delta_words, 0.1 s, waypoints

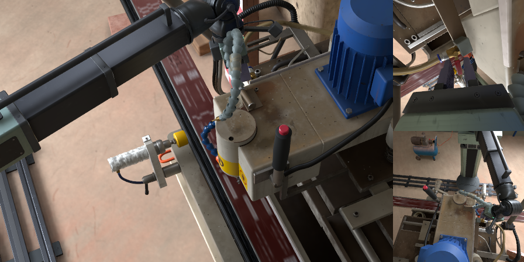R 11 1158 925, 21 93 -29, 10 -32 -94, 23. Base. Camera 2308, -6 83 55, 100 8 0

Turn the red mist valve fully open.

R right 0 tipaway 0 close 23 B500500500
